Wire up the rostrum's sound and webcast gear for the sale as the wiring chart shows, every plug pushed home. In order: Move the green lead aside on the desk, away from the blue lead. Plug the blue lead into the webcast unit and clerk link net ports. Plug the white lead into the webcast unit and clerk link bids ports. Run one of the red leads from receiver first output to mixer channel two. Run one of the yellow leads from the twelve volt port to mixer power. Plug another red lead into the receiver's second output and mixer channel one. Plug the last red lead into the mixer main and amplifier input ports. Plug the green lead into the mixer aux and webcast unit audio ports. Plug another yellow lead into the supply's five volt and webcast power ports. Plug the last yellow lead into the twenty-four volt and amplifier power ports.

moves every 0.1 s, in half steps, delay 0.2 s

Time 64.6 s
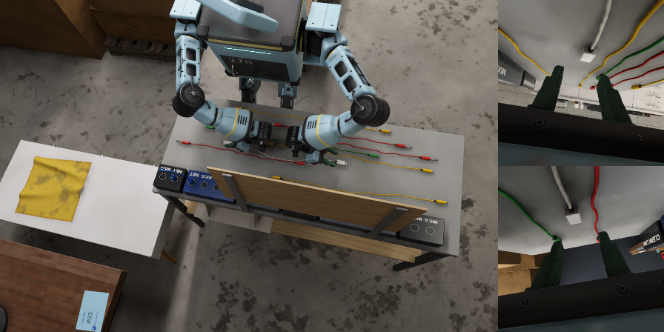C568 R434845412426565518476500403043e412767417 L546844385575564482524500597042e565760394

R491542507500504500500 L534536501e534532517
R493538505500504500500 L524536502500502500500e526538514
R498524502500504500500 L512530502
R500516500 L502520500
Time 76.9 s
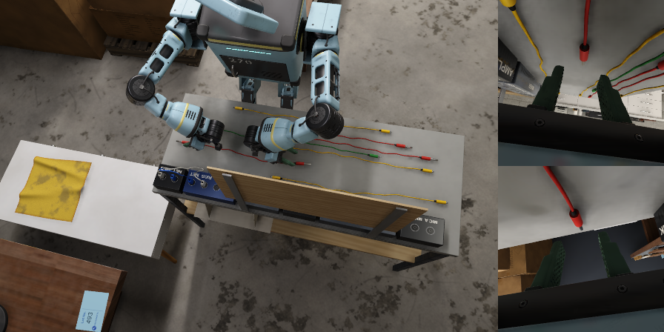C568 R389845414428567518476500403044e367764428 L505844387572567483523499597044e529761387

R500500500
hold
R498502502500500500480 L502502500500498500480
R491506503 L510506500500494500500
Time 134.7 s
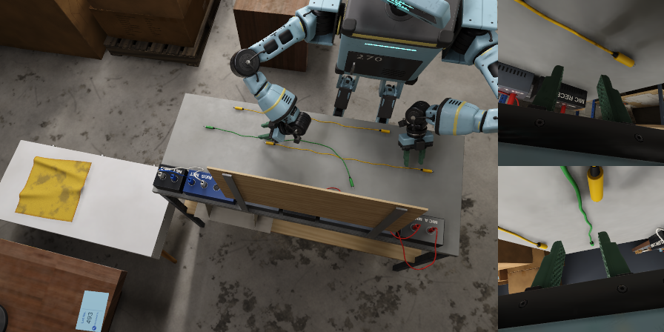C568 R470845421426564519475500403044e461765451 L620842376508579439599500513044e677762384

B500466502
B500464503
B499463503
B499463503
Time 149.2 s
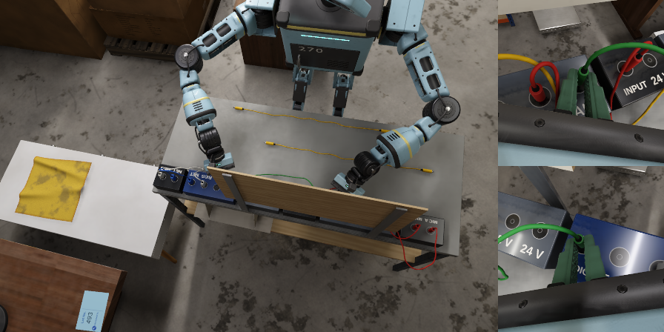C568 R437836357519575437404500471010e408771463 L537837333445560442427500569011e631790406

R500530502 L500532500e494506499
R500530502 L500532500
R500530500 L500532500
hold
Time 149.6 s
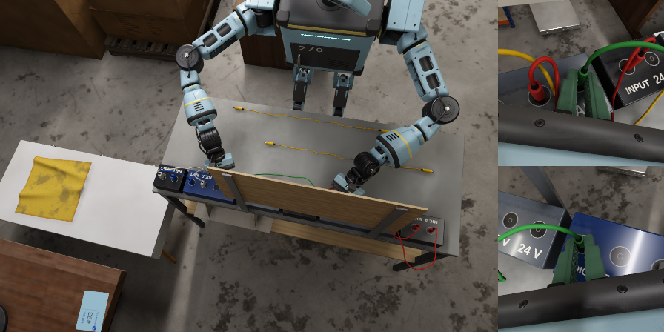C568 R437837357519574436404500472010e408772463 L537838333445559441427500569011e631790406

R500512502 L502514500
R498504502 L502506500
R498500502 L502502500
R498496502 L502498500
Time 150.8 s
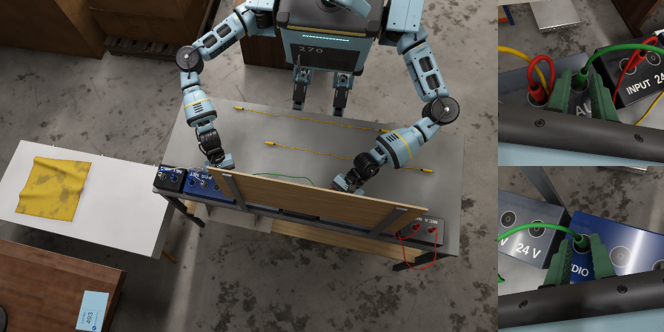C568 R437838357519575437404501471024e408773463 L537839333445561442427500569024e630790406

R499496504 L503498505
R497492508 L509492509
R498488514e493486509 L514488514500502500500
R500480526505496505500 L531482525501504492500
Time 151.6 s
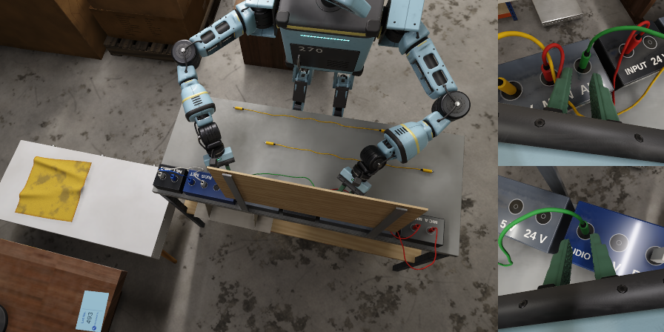C568 R437833363517580442405497468024e406768466 L545834339449566446430505572024e637785408

R528490545523484524520 L564492534511514465520
R532492543523484524500 L564494532511516465500
R534494542523484524500e516470476 L566494530511516465500
R534498540523486524500 L568498531511514465500
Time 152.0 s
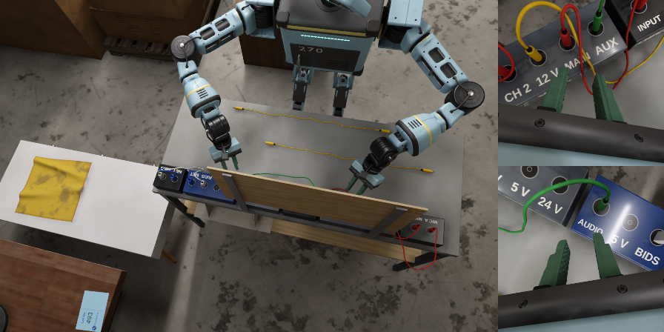C568 R442829373509590457411488456038e406763465 L558832346462581455440515579039e645776409

R537498538521486523500 L568498531511514465500e515470506
R537500538521484523500 L566500528511514465500e513472506
R537502538523484524500 L567500526511514465500e511478506
R539502536523484522500 L567500526511514465500e509482507
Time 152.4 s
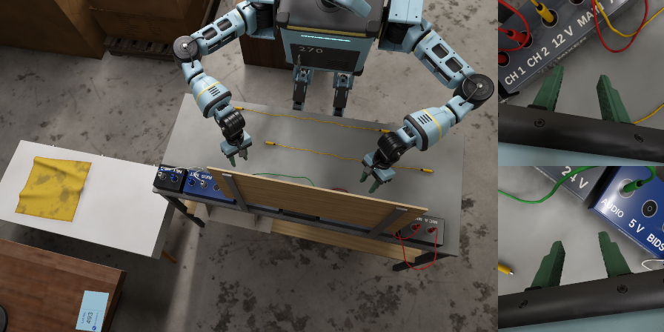C568 R450829381497596472419481444044e410757460 L573831352479591465454522586044e649769411

R539504536521484521500 L567502526511514465500e509484507
R537504534521484523500 L567500526509514465500e509484507
R537508536523486524500 L568506529511514465500
R539504534521486523500 L567502524511514467500
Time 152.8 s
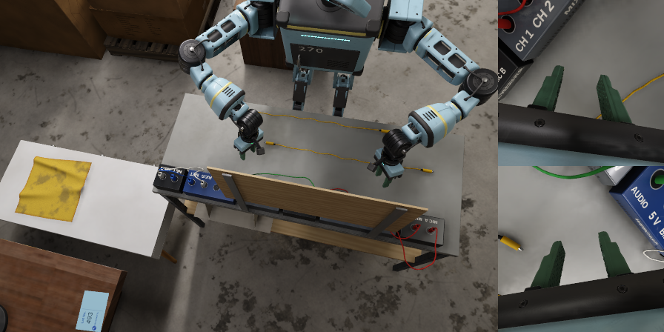C568 R459829389483598486430478432044e417753452 L587831358500596473469525592044e652765413

R539508536521484523500 L567504524511514467500
R539510534521484523500 L567506526509514465500
R539512534521486521500 L567508526509514465500
R540514532521486521500 L565508524509512467500
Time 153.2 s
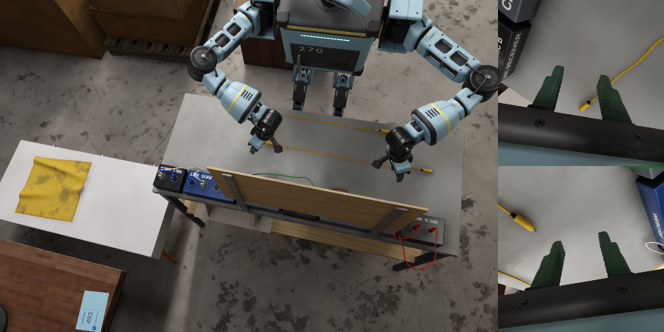C568 R466831396469595497441479422044e426752443 L600831363518596479483524596044e654763415

R538516532523484524500e567506460 L565510524511512467500
R536520532523484524500e571510462 L565516526511514465500e506496503
R536524530521484523500 L563520526511514465500
R532528527519484523500 L559522523509514467500
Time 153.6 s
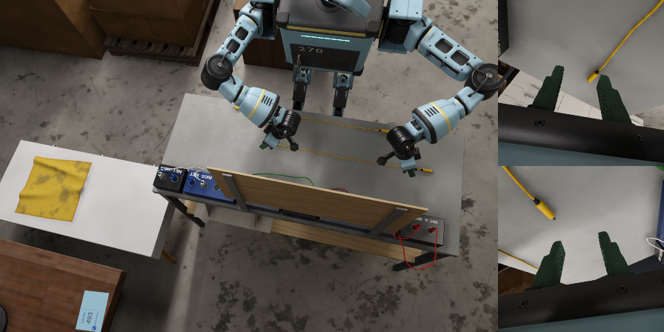C568 R476834403451587509455484412044e439753434 L616834369543589483500518598044e656763417

R527536522521486521500 L555534523509514467500
R520536515521486521500 L542538517509514467500
R513534508521486521500 L527538510511514467500
R506526503517486519500 L513528506510512471500
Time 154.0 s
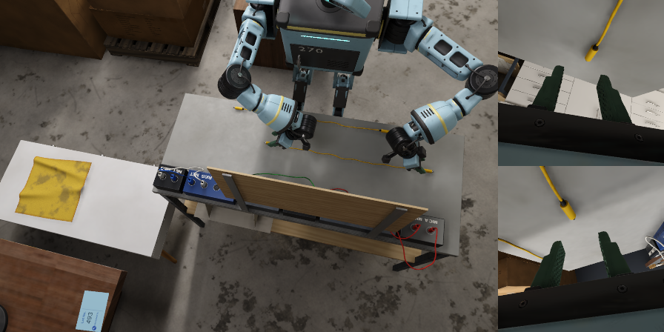C568 R482841409436576515467492406044e454759428 L628839374562577484514509599044e657765417

R500516502514490516500 L504520503508508477500
R500506500507494509500 L500510500502504488500
R500502500 L500504500501502496500
hold
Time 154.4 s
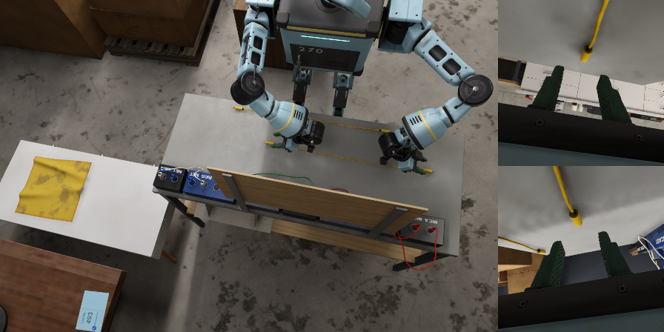C568 R483845410426564518476500403044e465766425 L631845375574565483523500597044e651769412

hold
R491508503500500500479 L512504500500498500479
R483516505 L524510500
R480530509 L531524499
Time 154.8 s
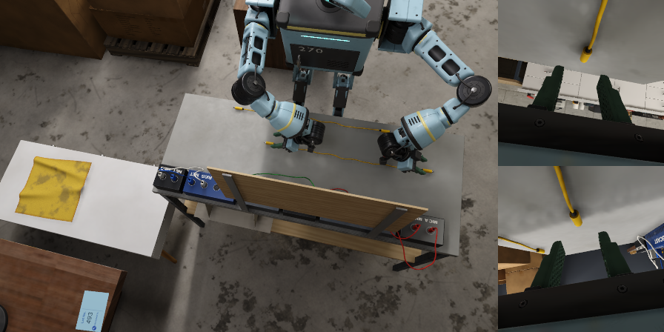C568 R483845410425564518477500403044e466766425 L631845375575564482523500597044e650769412

R483540507 L527536498500500502500
R487536504e502518502 L516536500500498502500e498508500
R496524501 L506524501
R500514500 L500514498
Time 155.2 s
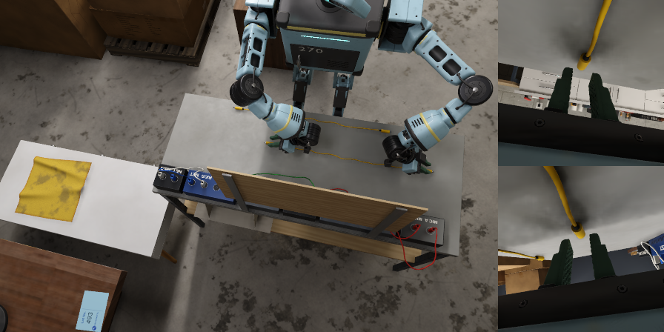C568 R479852411425564518477500403023e463770425 L637851374575565483522500598023e652771414

R500512502 L500512500
R500506500 L498506500
hold
hold
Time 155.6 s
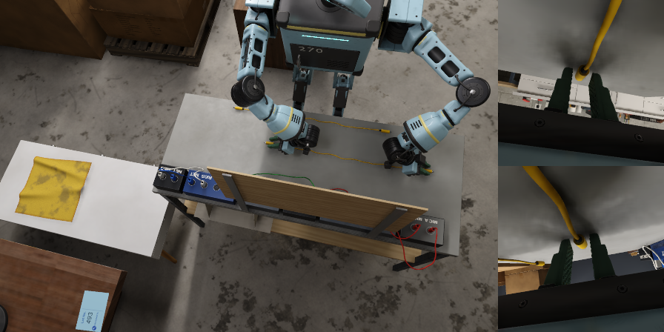C568 R479855411425564518477500403023e464772426 L637854374574565484521500598023e651772413

hold
R500502500500500498477 L500502500
L500504500500500500477
hold
hold
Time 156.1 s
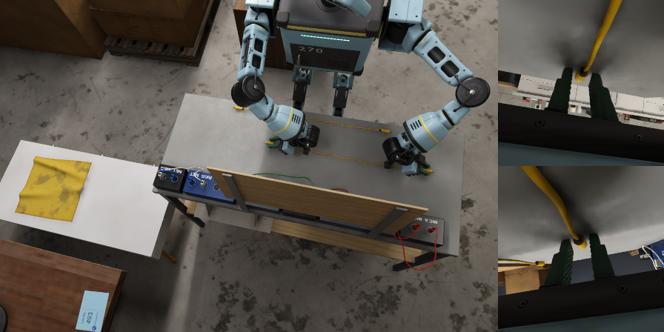C568 R479855411425564517477499403016e464772426 L637854374574565484521500598023e651772413

hold
hold
hold
R504494501497504493500 L496486501497496508500
R506484501492508489500 L486470502496492516500
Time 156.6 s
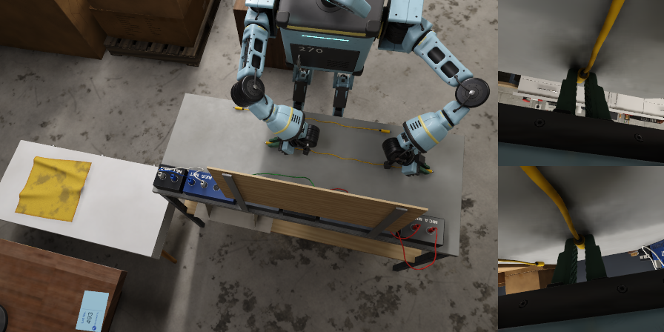C568 R479855411425564517477499403011e464772426 L637854374574565483522500598011e651772413

R505464497484512483500 L460446500493488521500
R505450493481514481500 L434432498492486523500
R500444486481514479500 L414434495492486527500
R495448483481514479500 L406446494492486527500
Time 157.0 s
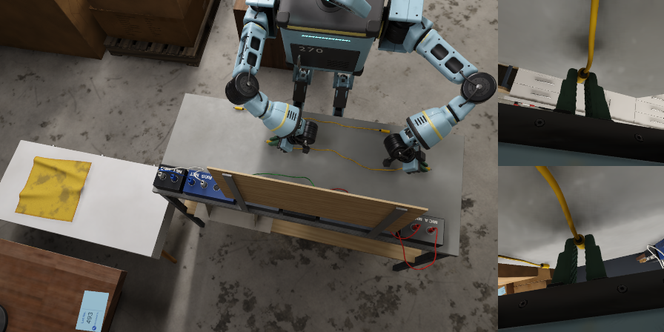C568 R480850411433572516470494405011e459768426 L631846375567573485515507599011e654769415

R487450478481516479500e444452522 L400456493492486527500e469480475
R480454475481516479500 L398462491492486527500
R472458471481514479500 L397468488492486527500
R466464471481514479500 L395474488492486527500
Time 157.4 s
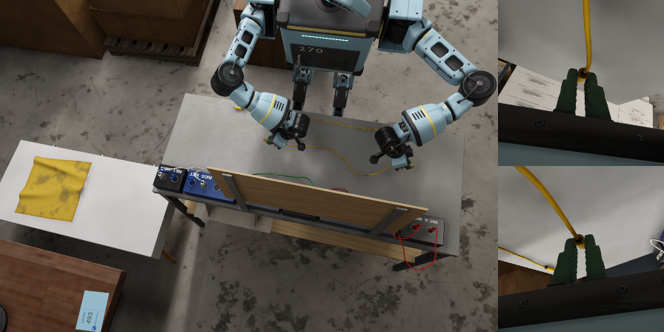C568 R478839407447584511459486410012e448758430 L611835373553584486503514599011e650765412

R462468468481514479500 L393478488492486529500
R460474468481514479500 L393480488492486529500e453496475
R458476467479514479500 L393484488492486527500e451496474
R456480467479514479500 L391484487492486527500e449500476
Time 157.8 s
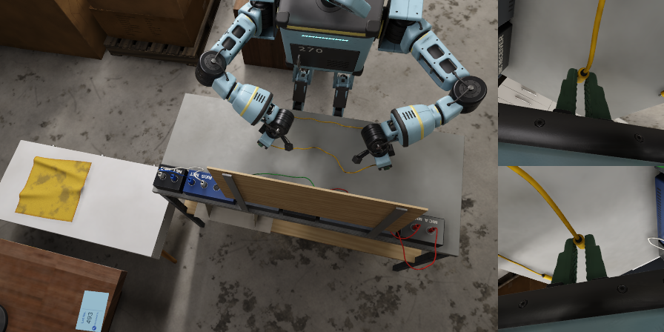C568 R471831400461592504447481417012e434752437 L588829371536592486488520597011e641764406

R454484467481514479500 L391486487492486529500e449506478
R454484467481514479500 L391486485490486529500e448506482
R454488469481514479500 L393492488492486527500e446508484
R454488467479514479500 L391490487492486529500e444508483
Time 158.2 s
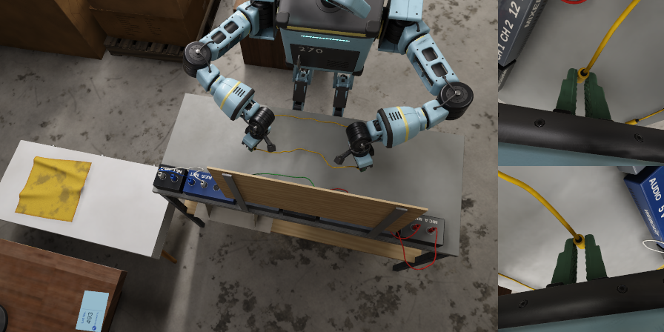C568 R461827393476597493435478427012e422751447 L564826369518597483474522594011e630763401

R453492466479514479500 L389494487492486529500e444514485
R453492466481514479500 L391494485490486527500e443514487
R453490464479514479500 L391492483490486527500e441512491
R455498465481514479500 L391496483492486529500e438516495
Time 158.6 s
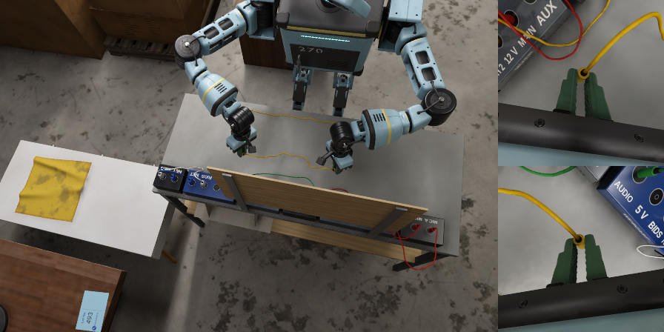C568 R451824386490597480425479437012e413753457 L541824366500597478460521589011e617766397

R455496463479514479500 L390494481492486529500e438516497
R455498463479514479500 L390498481490486529500e436518498
R453504464481514479500 L390502481490486527500e433522502
R455500461481514479500 L392500481490486527500e432520506
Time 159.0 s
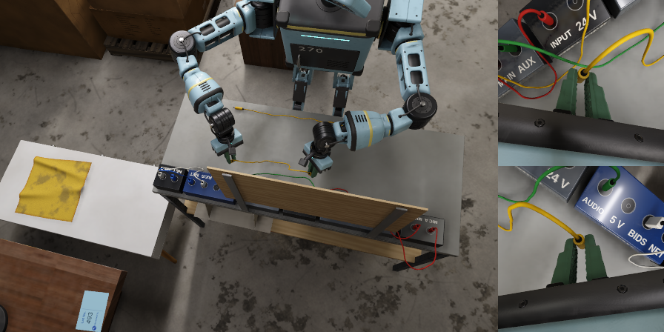C568 R441823379502594466416483449012e407756465 L517823363483594471447516583011e604768396

R458506459479516479500 L392504479490486529500e430522510
R460514459479516479500 L390510475490486529500e427526515
R464518460479514479500 L393514472490486529500e422528520
R468526461481514481500 L398520468490486527500
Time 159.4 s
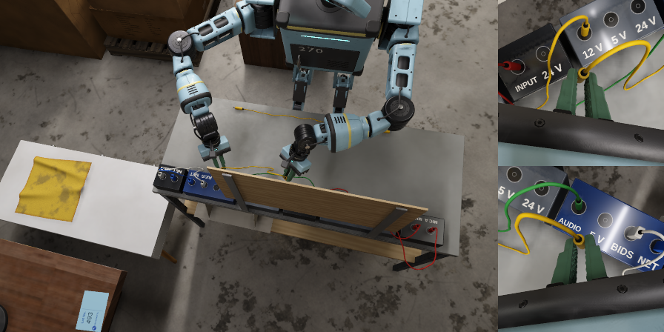C568 R431825370512587452409490460012e404761469 L493824359468587462436510576011e588773397

R475530466482512483500 L416530467492488523500
R484528471486508486500 L438534468493492519500
R493520481493506493500 L465530474494496511500
R500512490498502498500 L487522482
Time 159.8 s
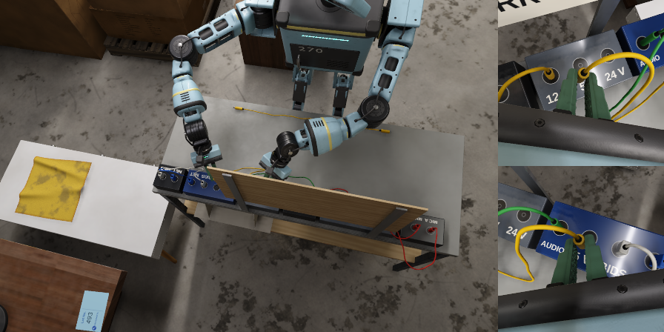C568 R424830363518577439405498470012e404767470 L473829353457578454428501569011e571779403

R501506496 L498512490
hold
hold
hold
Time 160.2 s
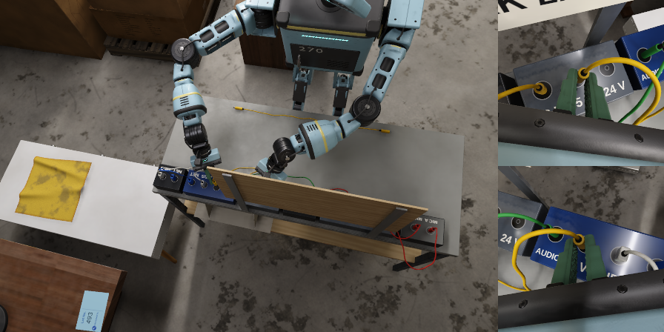C568 R424833361519576438404500471012e405770469 L470833350455576453427500569011e565783406

hold
hold
L502500498
hold
hold
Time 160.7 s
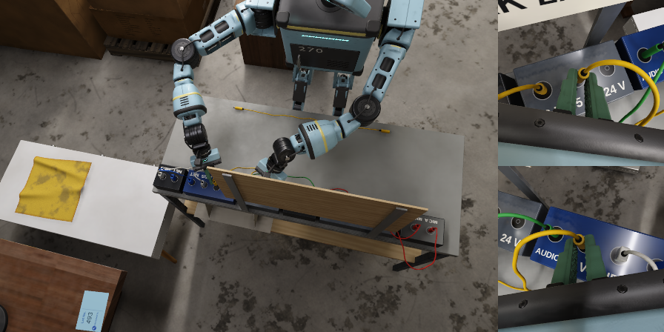C568 R424833361519576438404500471012e405770469 L470833350455576452427500569011e565783407

hold
R498506498 L496506497
R497512493498500500500 L495512495500500498500
R497514495 L497514495
R498512498 L498512498
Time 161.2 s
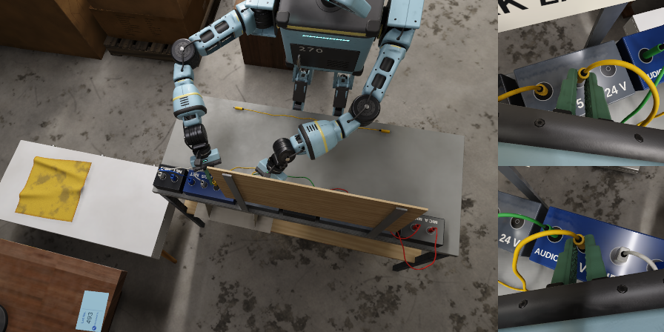C568 R424833360519576438404500471012e405770469 L470833349455576452427500569011e565783407

R500510500 L500512500
R502510500 L500512502
R500512500 L500512500
R500512500 L500512500
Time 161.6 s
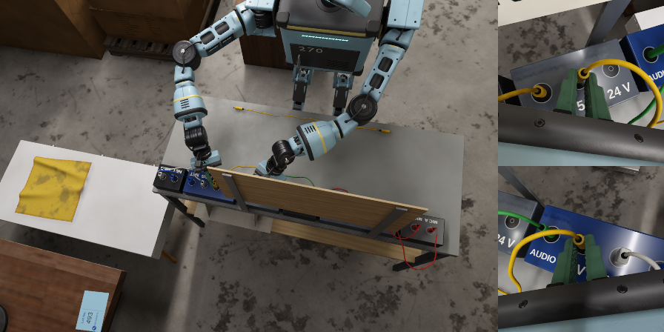C568 R424836360519575437404500471012e405772468 L469836349456576453427501569011e563784408

R500510502 L500510500
hold
L500508500
R500506502502500498500
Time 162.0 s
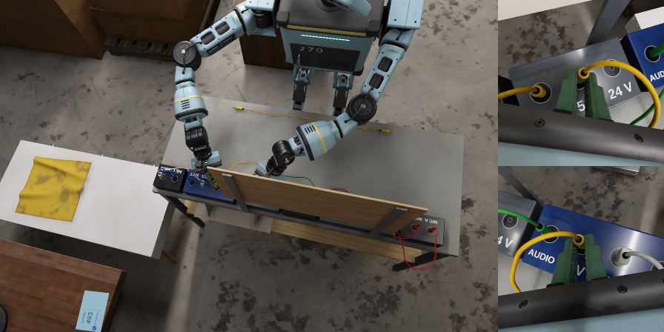C568 R424837360519575436404499471012e405773468 L469837349455576452427501569011e563785409

hold
hold
R500514502 L500514500
R500520502 L502522500
R500528502 L502528500
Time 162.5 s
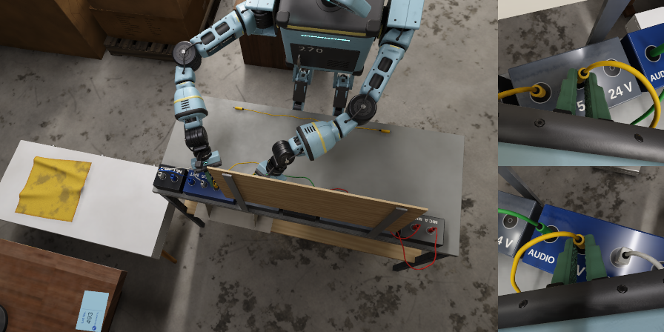C568 R424837360519575436404500471012e405773468 L469837349455576452427501569011e563785409

R500530502 L500532500
R500530502e503502492 L500528500
L500524500
R500514502 L500516500
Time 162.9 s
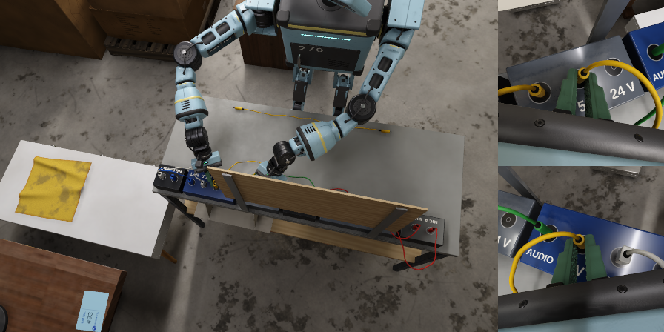C568 R424839360519574435404500471012e406774468 L469839349454575451427501569011e562786409

R500506502 L500508500
R500500502 L500502500
R500498502 L500498500
hold
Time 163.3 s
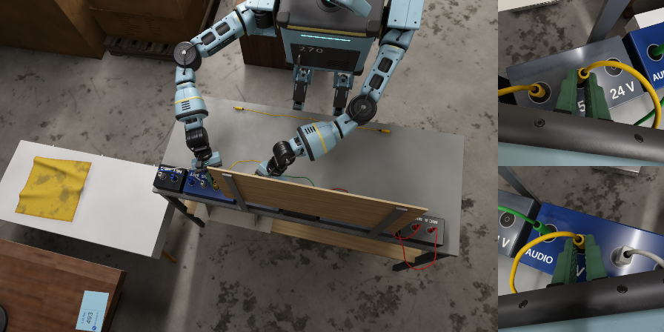C568 R424839360519574436404500471012e405773467 L469839349455575451427501569011e563786409

hold
hold
R500498502500500500513 L500500500500500500514
R500500500
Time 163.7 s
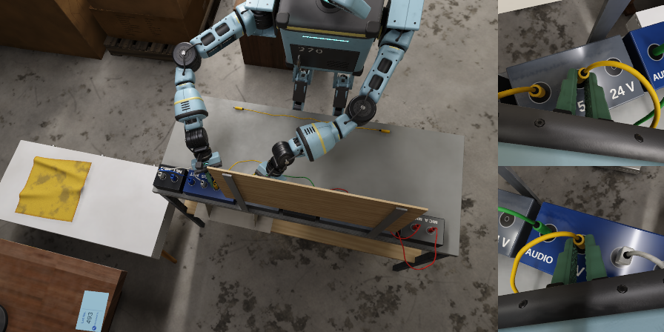C568 R424839360519575437404500471012e405773467 L469839349456576453427501569011e562786409

hold
hold
R500500502 L500502502
R497496506 L503496505
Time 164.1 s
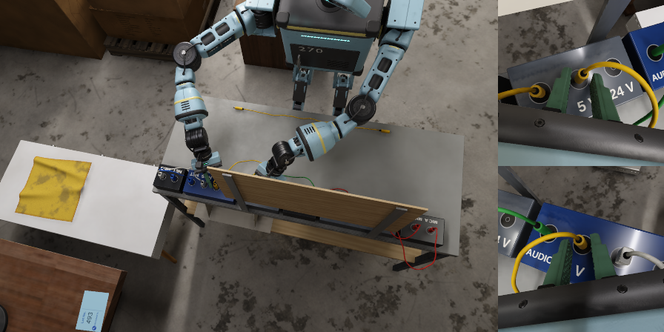C568 R424838359519575437404500471025e406773467 L469838349456576453427501569025e562786409

R496490512 L511488510e522490485
R497486520 L522482517e538486477
R500478538505496507500 L545474535503504492500
R501470557512492514500 L571468551507508483500
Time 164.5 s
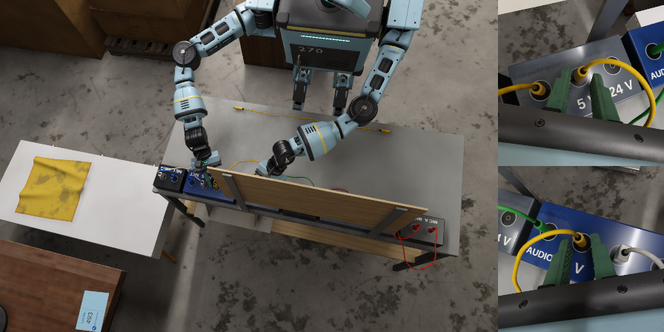C568 R423837361519575437404500471025e405772469 L470837350456576452427501569025e565785407

R506474570517488519500 L586472558508512475500
R511482574521484521500 L590482558508516471500
R513488573525484524500e490470523 L591488556511518467500e564466481
R515490573524484526519e493470517 L593492557511518467519e557464484
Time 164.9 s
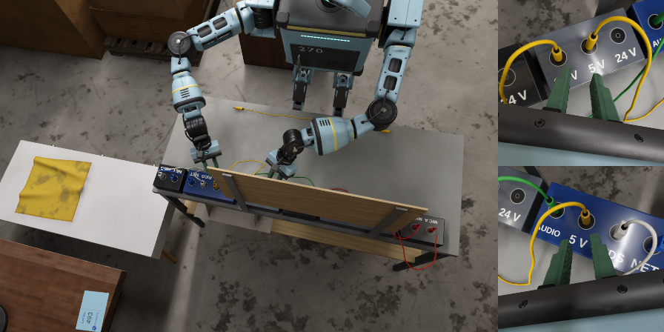C568 R424832372515581443406494466025e401767476 L483831359462582457431506572025e580780400

R517492573524482526500 L595494555511518467500
R517498575525482524500 L597498555511516465500
R519500574525484524500 L595498555511516465500
R519500576524484526500 L595502555511518465500
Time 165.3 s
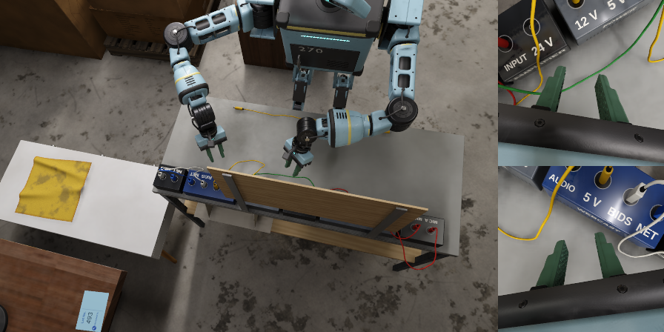C568 R426829385507590457412486455035e399761481 L501829369475590465442514580039e593774397

R521500574524482526500 L595502553511518467500e543476498
R521502572525482524500e503484494 L595502551511516467500
R523504572525484524500e503484490 L597504551511516465500
R521506572524484526500e507488483 L595504553513516466500
